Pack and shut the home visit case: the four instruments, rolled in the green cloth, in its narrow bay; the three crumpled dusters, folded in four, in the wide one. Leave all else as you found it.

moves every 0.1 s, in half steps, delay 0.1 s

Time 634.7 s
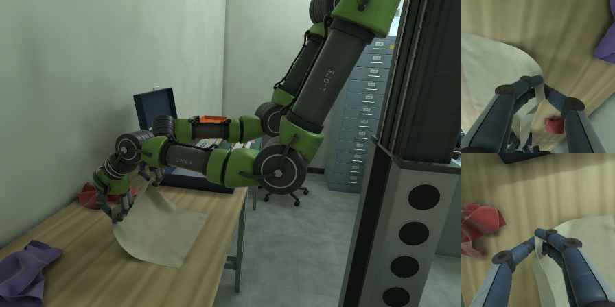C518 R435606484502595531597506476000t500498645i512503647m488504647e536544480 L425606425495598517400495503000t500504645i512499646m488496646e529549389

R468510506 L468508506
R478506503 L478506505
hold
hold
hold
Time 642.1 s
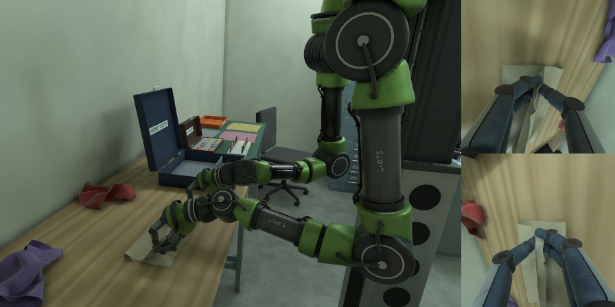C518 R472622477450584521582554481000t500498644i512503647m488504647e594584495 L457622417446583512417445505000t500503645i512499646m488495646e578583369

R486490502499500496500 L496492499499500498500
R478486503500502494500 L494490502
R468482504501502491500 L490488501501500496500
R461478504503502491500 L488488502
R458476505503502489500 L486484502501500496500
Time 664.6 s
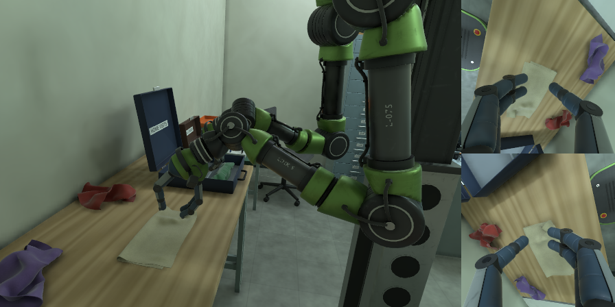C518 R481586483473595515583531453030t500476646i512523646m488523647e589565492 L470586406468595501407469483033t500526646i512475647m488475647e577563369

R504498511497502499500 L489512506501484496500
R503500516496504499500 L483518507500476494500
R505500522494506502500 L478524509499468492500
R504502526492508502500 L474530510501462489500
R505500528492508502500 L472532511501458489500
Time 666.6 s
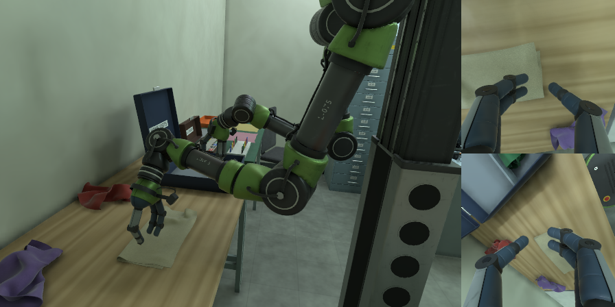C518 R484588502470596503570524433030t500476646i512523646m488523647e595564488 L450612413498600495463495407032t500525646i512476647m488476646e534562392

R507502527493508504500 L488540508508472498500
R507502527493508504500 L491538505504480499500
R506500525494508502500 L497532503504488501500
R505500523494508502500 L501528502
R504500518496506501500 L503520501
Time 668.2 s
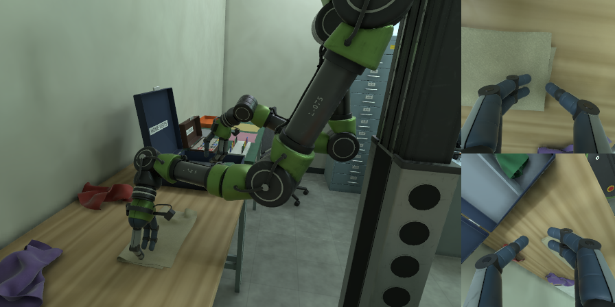C518 R485589510467594498564521426030t500476646i512523646m488523647e596564485 L447626416500600500484500401021t500519644i512482646m488480646e527560395

L503518501t500493498i500506499m500506499
L503514501t500509504i500493503m500494503
L502508499m500496502
hold
hold
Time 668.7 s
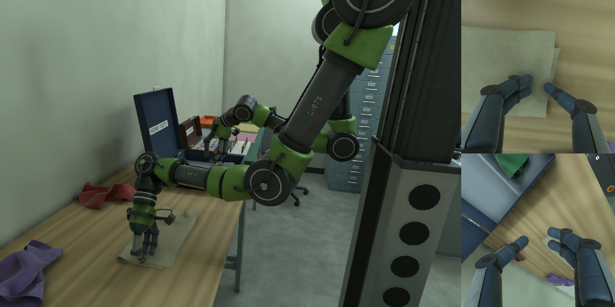C518 R485589510467594498564521426030t500476646i512523646m488523647e596564485 L448629416500600500484500401019t500519645i512482646m488482647e527560395

Lm500499500
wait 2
L502500499
L502502499
L502504499
L502506499
L502506499
L502508499
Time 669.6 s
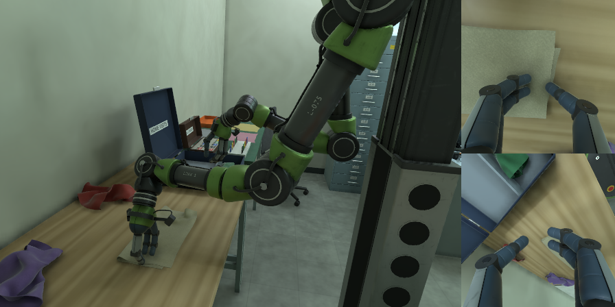C518 R485589510467594498564521426030t500476646i512523646m488523647e596564485 L447630416500600500483500401022t500520646i512481647m488481647e526560395

Li500499500
hold
Lm500499500
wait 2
L502506499t500495500i500504500m500504500
L502504499
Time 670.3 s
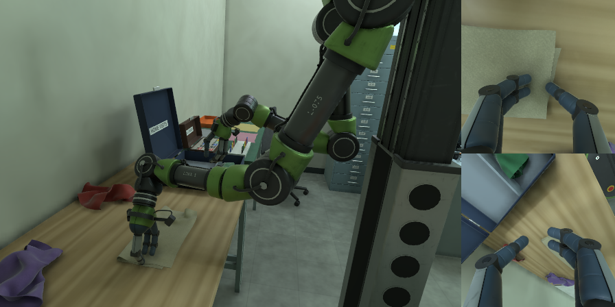C518 R485589510467594498564521426030t500476646i512523646m488523647e596564485 L447630416500600500483500401022t500520645i512481646m488481646e526559395

hold
Lt500495500i500504500m500504500
Lt500495500i500504500m500504500
Lt500495500m500504500
Lt500495500i500504500m500504500
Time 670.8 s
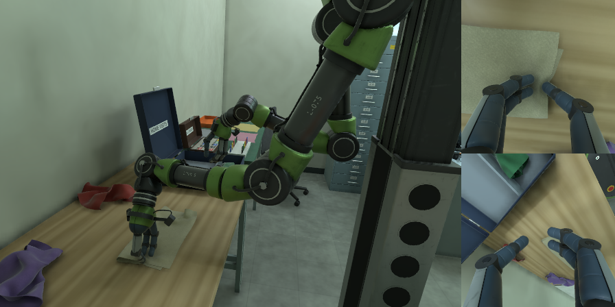C518 R485589510467594498564521426030t500476646i512523646m488523647e596564485 L447630417500600500483500401011t500514646i512486646m488486646e526559395

L504502499t500495500i500504500m500504500
L504504499t500499500i500505500m500505500
Lt500501500i500505500m500505500
Li500505500m500505500
Li500505500m500505500
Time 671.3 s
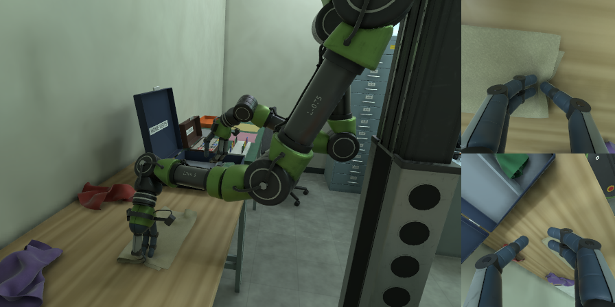C518 R485589510467594498564521426030t500476646i512523646m488523647e596564485 L447630417500600500483500401004t500512646i512490647m488491647e526559395

L503504497i500505500m500505500
Li500506500m500506500
Li500506500m500506500
Lt500499499i500504499m500503499
Lt500487494i500509495m500509495
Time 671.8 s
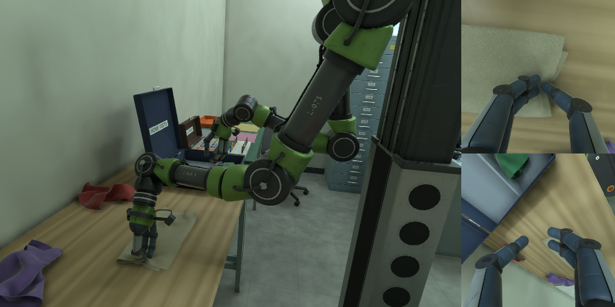C518 R485589510467594498564521426030t500476646i512523646m488523647e596564485 L447630417500600500483500401000t500513646i512496647m488496647e526559395

Lt500475487i500517490m500518490
Lt500468481i500523486m500524486
hold
hold
Lt500472483
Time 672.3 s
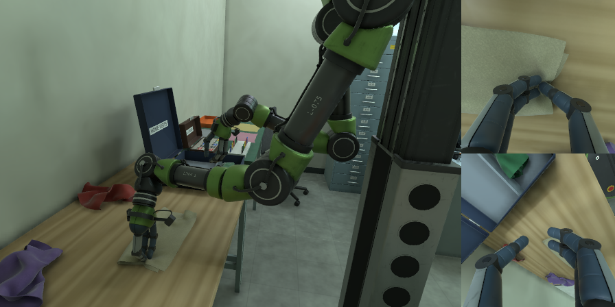C518 R485589510467594498564521426030t500476646i512523646m488523647e596564485 L447630417500600500483500401000t500510644i512497646m488498646e526560395

hold
L502504499
hold
hold
L503504497
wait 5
L502500499
hold
L503494501
L503488503501500502500m500522487
L504482507
L505476509501500504500
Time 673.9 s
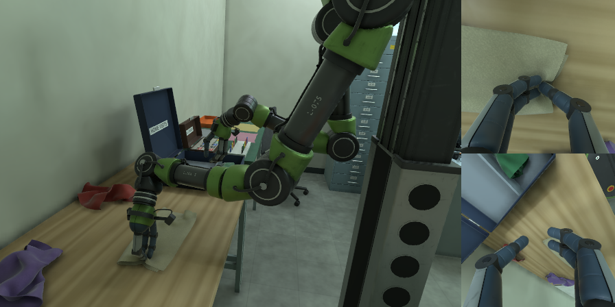C518 R485589510467594498564521426030t500476646i512523646m488523647e596564485 L447629417500600500484500401000t500510644i512497646m488498646e526560395

L504472513499502504500
L505472515
L506472519499502504500
L507472521499502504500
L507472521
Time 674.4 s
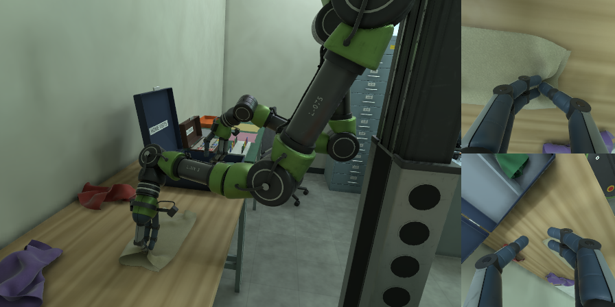C518 R485589510467594498564521426030t500476646i512523646m488523647e596564485 L448624420497600500483499402000t500509644i512497646m488498646e528560396

L506476519499502503500
L504480513
L503486510
hold
hold
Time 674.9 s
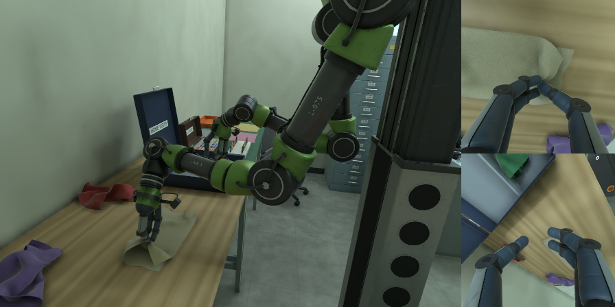C518 R485589510467594498564521426030t500476646i512523646m488523647e596564485 L449620423495600499482498402000t500509644i512497646m488498646e529560397

L502498499501500502500
hold
hold
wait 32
L501502496
L500504494
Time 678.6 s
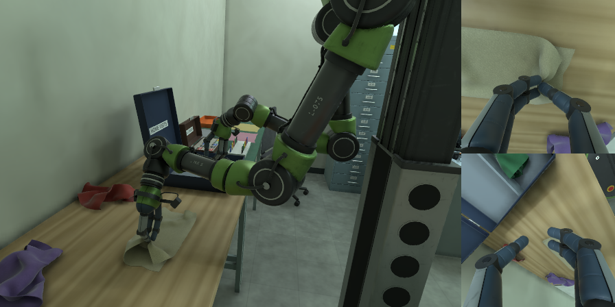C518 R485589510467594498564521426030t500476646i512523646m488523647e596564485 L449619423495600499482498402000t500509644i512497646m488498646e529560396

L500510487499500498500
L499514484501498496500
L497520478
L496522474501498496500
L496524474501498496500
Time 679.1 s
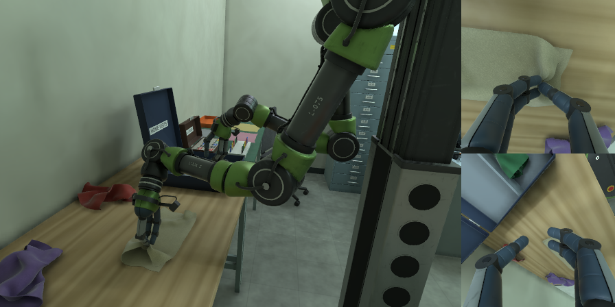C518 R485589510467594498564521426030t500476646i512523646m488523647e596564485 L448622421496600499482499402000t500509644i512497646m488498646e528560396

L498522475
L500522479501498497500
L499520484501500497500
L500518487
L498514488499500498500
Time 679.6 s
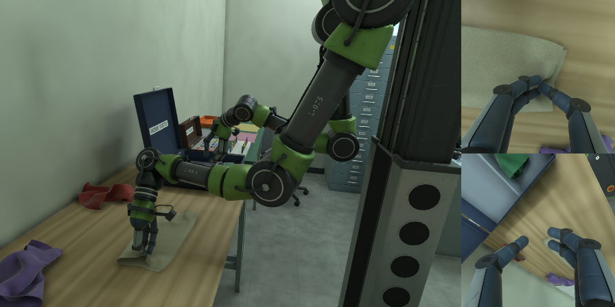C518 R485589510467594498564521426030t500476646i512523646m488523647e596564485 L448627416499600500483500401000t500509644i512497646m488498646e527560395

L499510492
L500506494
L501502496
hold
hold
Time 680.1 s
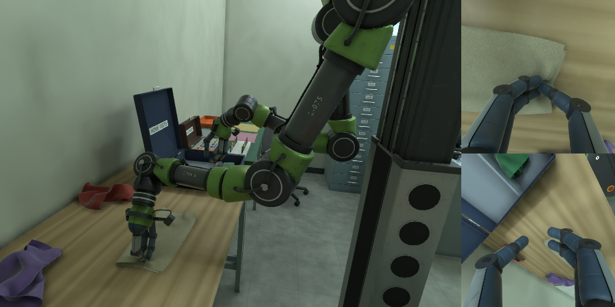C518 R485589510467594498564521426030t500476646i512523646m488523647e596564485 L447629415500600500483500401000t500509644i512497646m488498646e527560395

hold
Li500522487
L503498501t500484490i500511493m500510493
L503498503t500505499i500489499m500488499
L502496508t500521502i500477501m500473501
L503496510t500525502i500473501m500473501
L503496510i500477501m500477501
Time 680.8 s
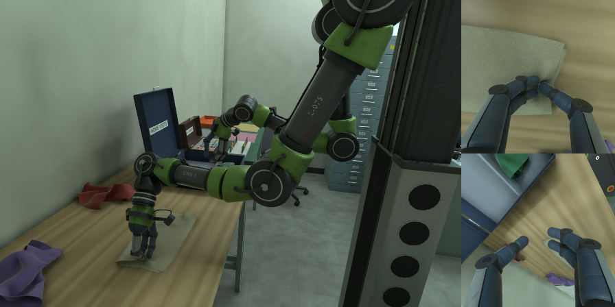C518 R485589510467594498564521426030t500476646i512523646m488523647e596564485 L447629415500600500483500401005t500513643i512490645m488490645e527560395

L503496510t500509500i500488500m500489500
L502496508t500502500i500496500m500496500
L502496506
L503496503
hold
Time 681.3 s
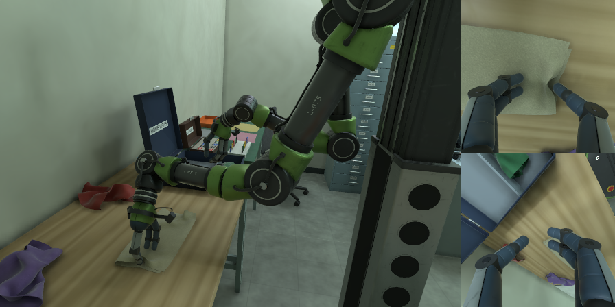C518 R485589510467594498564521426030t500476646i512523646m488523647e596564485 L448628418500600500483500401046t500532645i512469646m488469646e526560396

L503498501
hold
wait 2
L503500501
L503504503
L502506506
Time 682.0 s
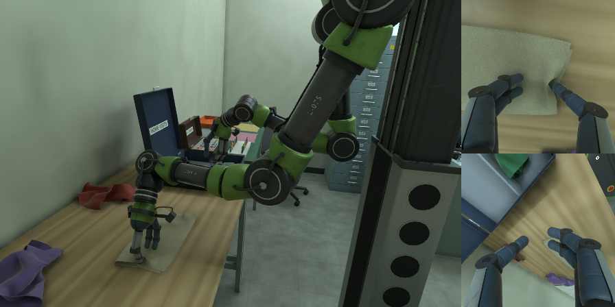C518 R485589510467594498564521426030t500476646i512523646m488523647e596564485 L448628418500600500483500401046t500532645i512469646m488469646e527560396

L502506506
hold
hold
L503500501
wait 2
L502500499
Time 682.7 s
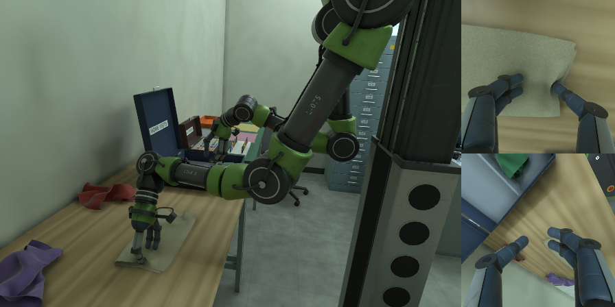C518 R485589510467594498564521426030t500476646i512523646m488523647e596564485 L448629419500600500483500401046t500532645i512469646m488469646e526559396

L501502497
L501504497
L501506497
L502508499
L502508499
Lm500500501
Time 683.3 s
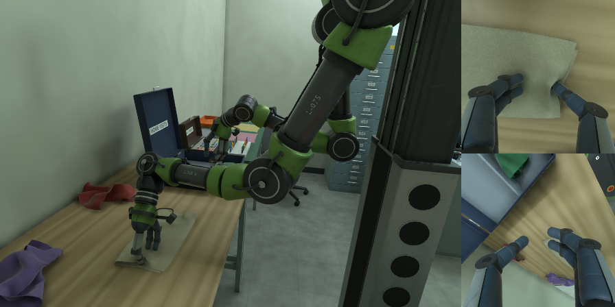C518 R485589510467594498564521426030t500476646i512523646m488523647e596564485 L448630419500600500483500401046t500532645i512469646m488469646e526559396

hold
Li500499501
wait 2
Lt500496501i500504501m500504501
Lt500496500
L503506497t500495500m500505500
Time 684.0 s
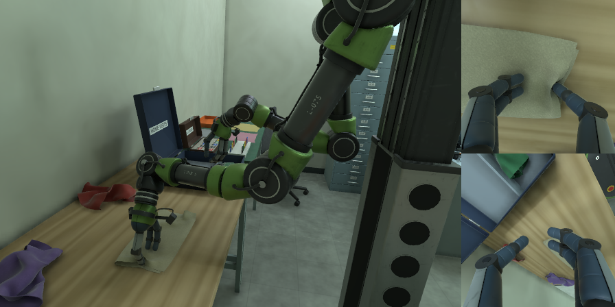C518 R485589510467594498564521426030t500476646i512523646m488523647e596564485 L448630419500600501483501401045t500532645i512470646m488470646e526559396

L503506497t500495500i500505500m500505500
Lt500495500i500505500m500505500
Lt500495500m500505500
L503504497t500495500i500505500m500505500
Lt500495500i500505500m500505500
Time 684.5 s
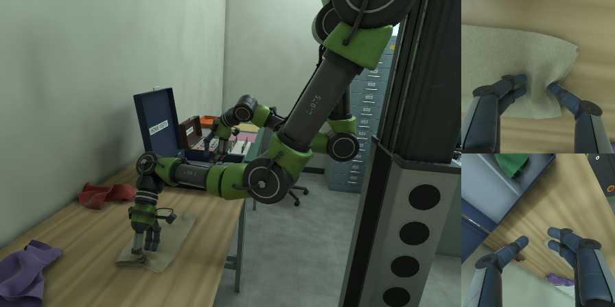C518 R485589510467594498564521426030t500476646i512523646m488523647e596564485 L448630419500600501483501401032t500525645i512475646m488475646e526559396

Lt500495500m500505500
L503506497t500495500i500504500m500505500
Lt500495500i500504500m500504500
Lt500495500i500504500m500504500
Lt500495500i500504501m500504501
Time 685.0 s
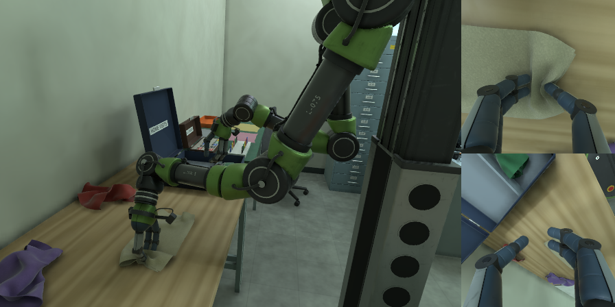C518 R485589510467594498564521426030t500476646i512523646m488523647e596564485 L448630419500600500483500401020t500518646i512480646m488480646e526559396

Lt500495500m500504501
Lt500495500i500504501m500504501
Lt500494500i500505500m500505500
Lt500494500i500505500m500506500
L505506496t500493500i500506500m500506500
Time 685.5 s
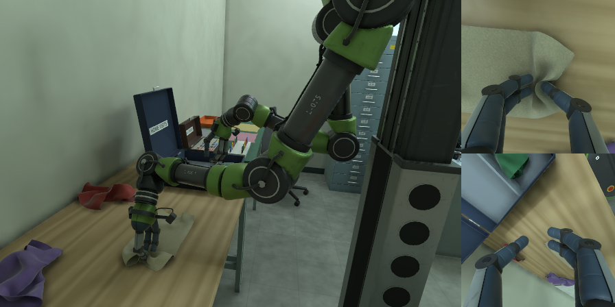C518 R485589510467594498564521426030t500476646i512523646m488523647e596564485 L448630420499600500483500401011t500512646i512484647m488484647e526559396

Lt500498499i500506500m500501500
L505506496i500507499m500501499
Lt500494498i500503499m500504499
Lt500483492i500511495m500513495
Lt500473485i500519491m500521491
Lt500467479i500526487m500527487
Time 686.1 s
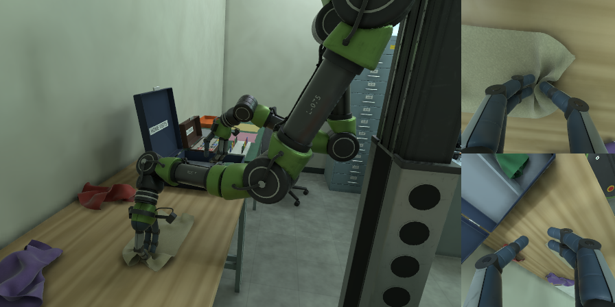C518 R485589510467594498564521426030t500476646i512523646m488523647e596564485 L448630419500600500483500401006t500509646i512487647m488486647e526559396

Lt500471481
L503504497i500524488
hold
hold
L503506497
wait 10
L503504497
hold
hold
L501500497
L503498497
L504494499
L504486499
L505478503501500502500
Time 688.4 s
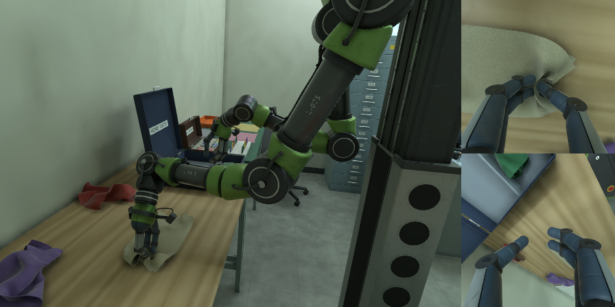C518 R485589510467594498564521426030t500476646i512523646m488523647e596564485 L448630419500600500483500401000t500506645i512488646m488489646e526559396

L506472505
L507470508499500504500
L504466511
L503466516499502504500
L504464518499502504500
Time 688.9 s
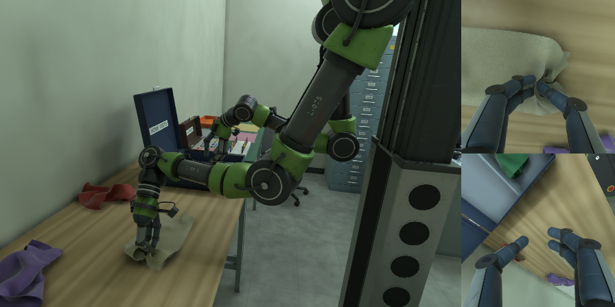C518 R485589510467594498564521426030t500476646i512523646m488523647e596564485 L448625420498600500483499401000t500506645i512488646m488489646e528560396

L504468518
L505470515499502503500
L504478511499502503500
L503484510
L504490505
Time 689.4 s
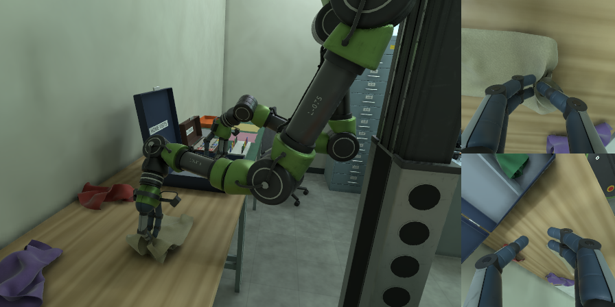C518 R485589510467594498564521426030t500476646i512523646m488523647e596564485 L449618424496600499482498402000t500506645i512488646m488489646e528560397

hold
hold
hold
L503500501
R503498501 L502502506
L504504513499502503500
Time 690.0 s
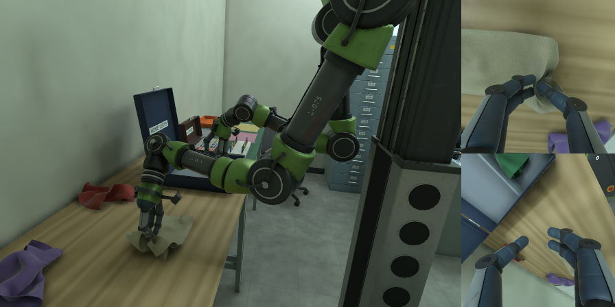C518 R485589510467594498564521426030t500476646i512523646m488523647e596564485 L449617425495600499482498402000t500506645i512488646m488489646e528560397

R503498503 L505506522497502503500
R502498506 L507506529495502504500
L506508534495502504500
R502496506 L508506537495502506500
R504496505498500501500 L508506537494502506500
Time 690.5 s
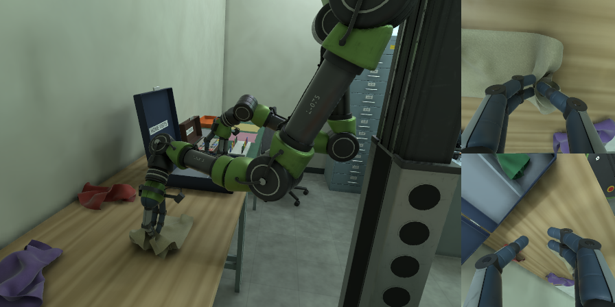C518 R485589511467594498564521426030t500476646i512523646m488523647e596564485 L450619430493600496481495402000t500506645i512488646m488489646e528559399

R504496507 L510504539494502506500
R504496505499500503500 L510502539494502506500
R504496505 L510500539494504506500
R504496505 L508500539494504506500
R502496506 L508500539494504506500
